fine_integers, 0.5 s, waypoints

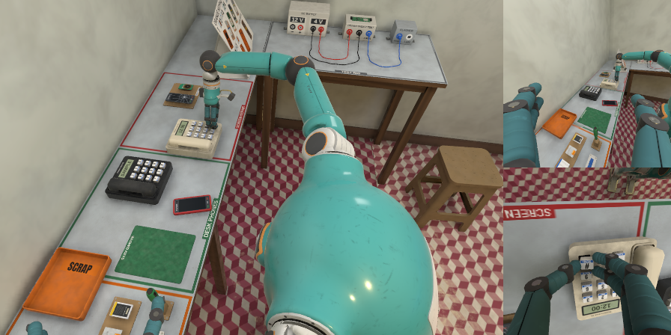R 495 -487 62, -3 17 -98, -11 98 17, 15, tips 0 -17 146, 12 16 147, -12 14 147. L 326 286 421, 57 -81 -17, -82 -55 -14, 126, tips 0 75 145, 12 -74 147, -12 -74 147. Base. Camera 103 334 879, 18 -61 -77, -96 -29 0
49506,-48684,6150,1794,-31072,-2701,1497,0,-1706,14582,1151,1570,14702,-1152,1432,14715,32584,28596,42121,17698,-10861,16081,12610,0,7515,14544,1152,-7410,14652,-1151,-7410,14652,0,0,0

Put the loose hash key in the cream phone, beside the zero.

49575,-48788,5143,1794,-31074,-2703,54,0,-1106,14396,1152,1222,14605,-1152,924,14543,32596,28587,42116,17698,-10860,16079,12610,0,7516,14544,1152,-7410,14652,-1152,-7410,14652,-5,-14,0
